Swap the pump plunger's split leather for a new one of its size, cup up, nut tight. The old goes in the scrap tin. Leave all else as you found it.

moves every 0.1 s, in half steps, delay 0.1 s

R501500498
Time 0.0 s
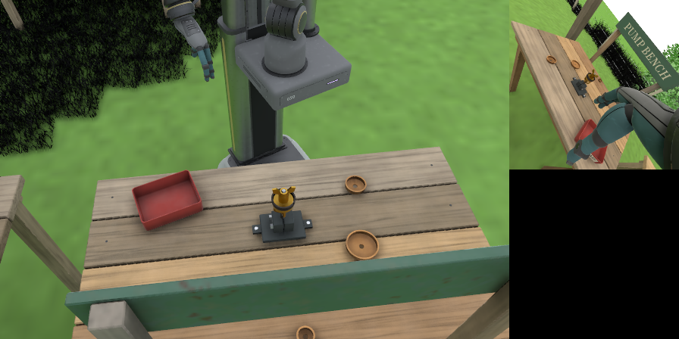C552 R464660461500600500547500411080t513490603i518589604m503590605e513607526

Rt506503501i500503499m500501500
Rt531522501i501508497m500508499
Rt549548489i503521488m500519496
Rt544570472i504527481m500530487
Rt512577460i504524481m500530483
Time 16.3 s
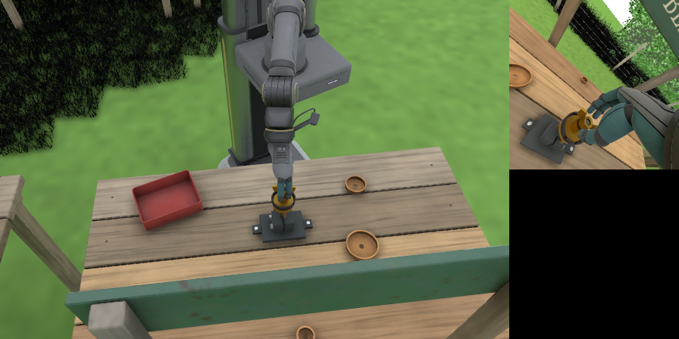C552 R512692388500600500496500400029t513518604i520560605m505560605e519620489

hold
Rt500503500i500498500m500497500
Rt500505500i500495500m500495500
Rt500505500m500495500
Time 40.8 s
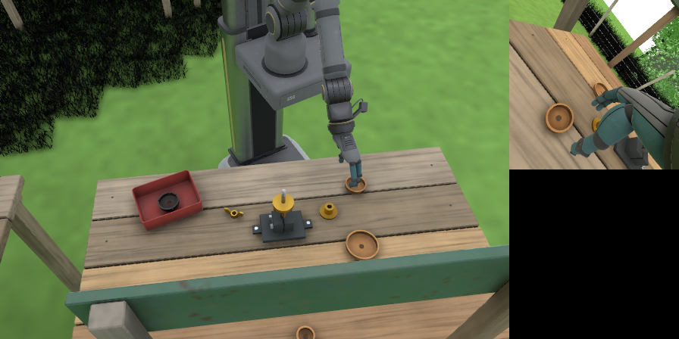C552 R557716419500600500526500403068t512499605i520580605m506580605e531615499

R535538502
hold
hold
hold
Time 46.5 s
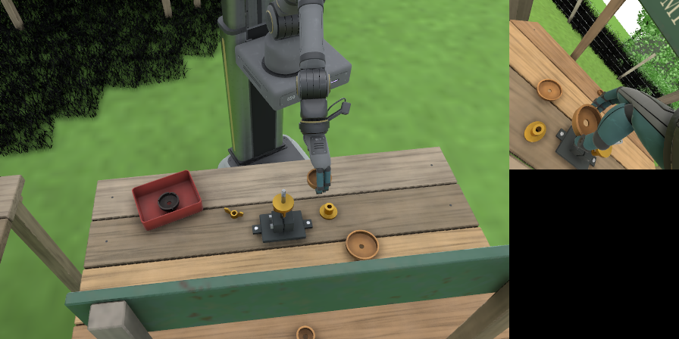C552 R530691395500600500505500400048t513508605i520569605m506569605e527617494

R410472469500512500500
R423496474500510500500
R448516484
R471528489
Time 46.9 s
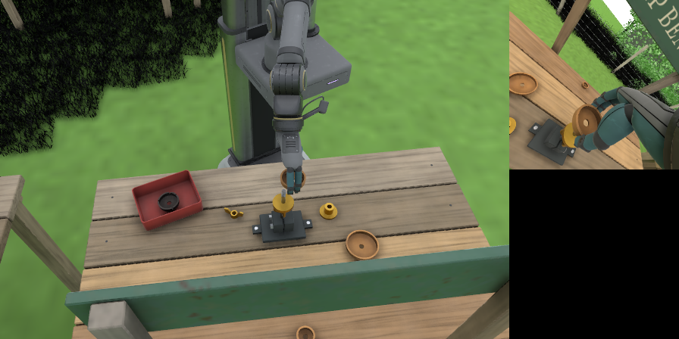C552 R515685390500600500497500400048t513508605i520569605m506569605e524619491

R488526496499502502500
hold
hold
hold
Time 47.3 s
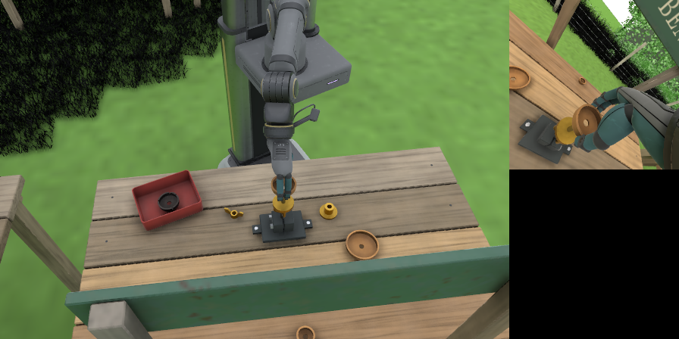C552 R511688388500600500495500400048t513508605i520569605m506569605e523620489

hold
R501502498
R501506498
R501512498
R501516498
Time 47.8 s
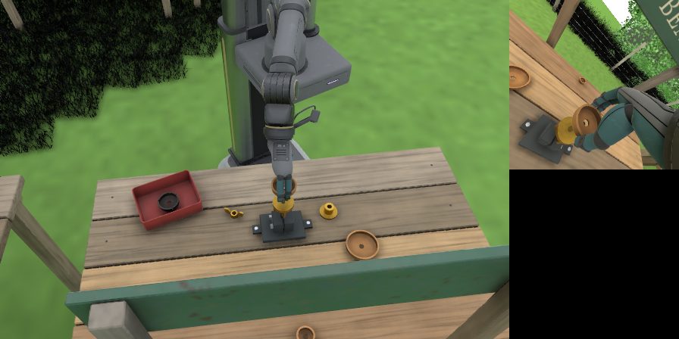C552 R512689388500600500495500400048t513508605i520569605m506569605e523620489

R500522500
R500526500
R500532500
R500534500
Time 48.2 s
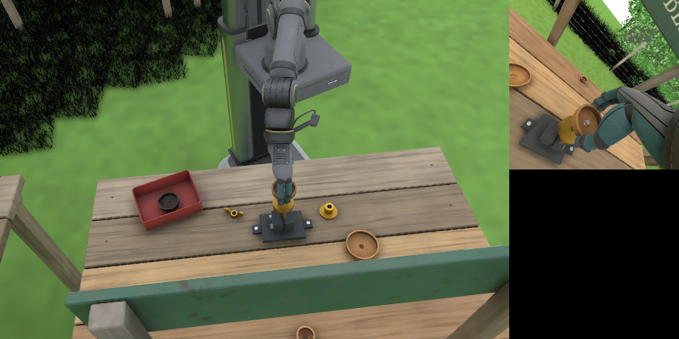C552 R512692388500600500495500400048t513508605i520569605m506569605e523621488

R500536500
R500536500
R500534500
R500530500t500510499i500495500m500495499
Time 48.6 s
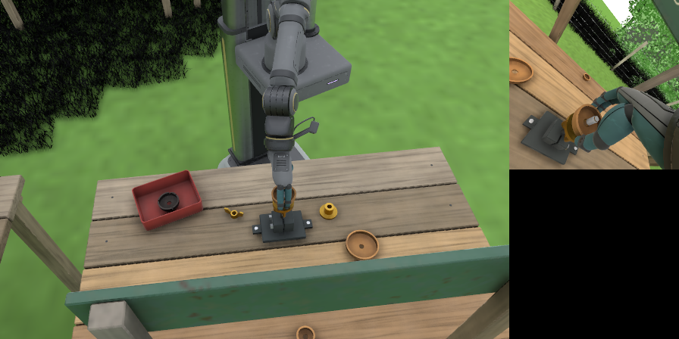C552 R512698388500600500495500400048t513508605i520569605m506569605e522622487

R500520500t500503500i500498500m500498500
Rt500499500i500501500m500501500
Rt500499500i500501500m500502500
Rt500499500i500502500m500502500
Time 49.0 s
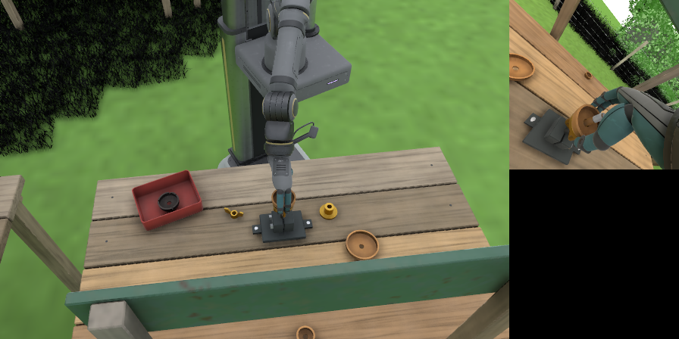C552 R512701388500600500495500400051t512506604i520570605m506570605e522623485

Rt500498500i500503500m500502500
Rt500495500i500507500m500506500
Rt500493500i500507500m500507500
Rt500496500
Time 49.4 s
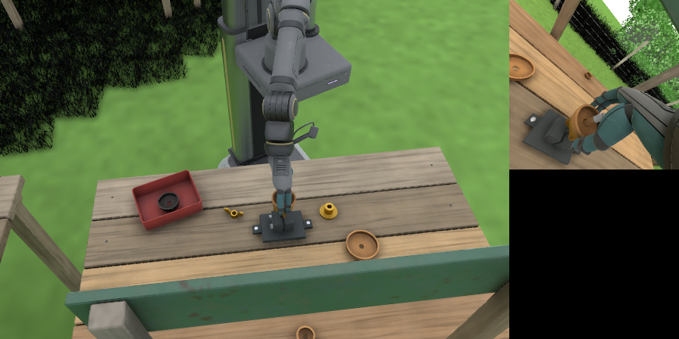C552 R512701388500600500495500400059t512503605i520575605m506574605e522623485

hold
hold
hold
R500482500t500499500i500502500m500502500
R500464500t500503500i500497500m500497500
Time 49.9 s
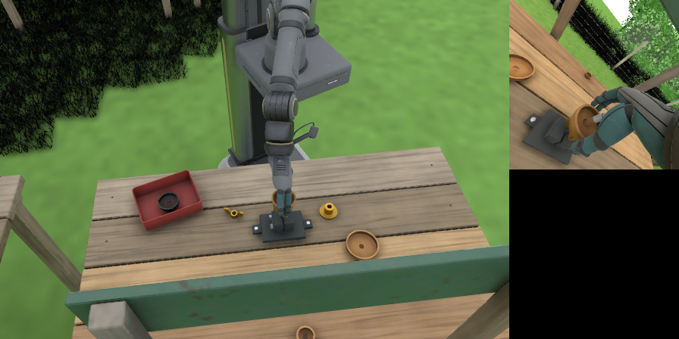C552 R512701388500600500495500400065t512500605i520578605m506578605e522623485

R500440500t500508500i500491500m500491500
R503430502t500512500i500488500m500488500
R518434505501498498500t500512500i500488500m500488500
R538450512t500510500i500495500m500495500
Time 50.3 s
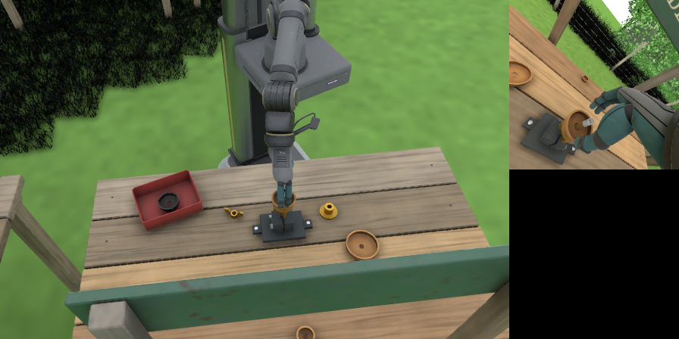C552 R512693388500600500495500400049t512508605i520570605m506570605e523621488

R567480522501494498500t500503500i500495500m500495500
R592510532500490500500t500503500
R607542535500486500500
R609566536500484500500t501506499i500496499m500496499
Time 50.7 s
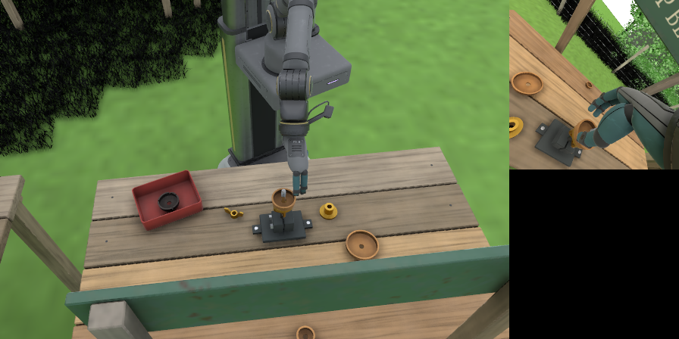C552 R522690392500600500499500400037t512514605i520564605m506564605e525618492

R599588532500484500500t500501500i500499500m500499500
R586602530500484500500m500501500
R566608524500486500500m500502500
R549604517500488500500t500499500i500501500
